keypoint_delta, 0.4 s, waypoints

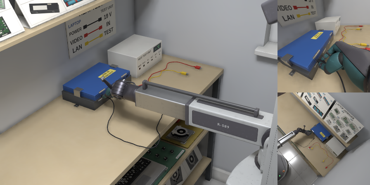R -184 1005 1682, -63 71 32, 45 0 89, 0, tips 17 37 121, 16 58 121, 7 33 70, -8 29 64, -17 31 56. Base. Camera 1074, -1 51 86, 100 2 0

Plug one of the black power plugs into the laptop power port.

R492501502500499502501499502t503533482i507468485m500500500r500500499l500500501 B500500500
